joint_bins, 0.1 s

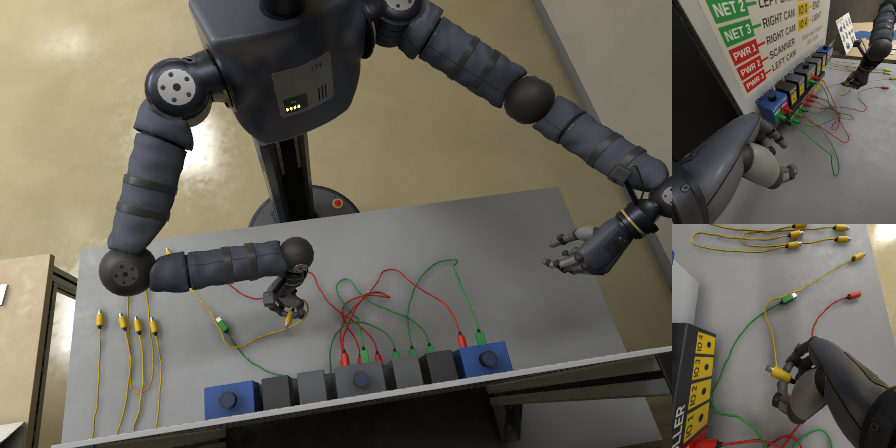R joints 60 45 -96 116 47 -92 -136, 437 -214 81, 61 10 -79, -58 -62 -53, 4, tips 18 33 106, 18 59 107, 7 45 63, -10 43 56, -22 42 51. L joints 72 33 -39 38 94 -102 -46, 615 303 295, -39 -25 -88, -53 85 0, 16, tips 15 -25 125, 15 -69 125, 6 -43 74, -10 -40 66, -21 -39 60. Torso joints 853. Base. Camera 671 -230 1108, -36 20 -91, 47 88 1

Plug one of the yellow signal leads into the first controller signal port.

128 131 124 128 118 137 117 0 128 128 128 128 128 128 128 128 128 128 128 128 128 128 128 128 128 128 129 128 128 128 42 128 128 128 128 128 128 128 128 128 128 128 128 128 128 128 128 128 128 128
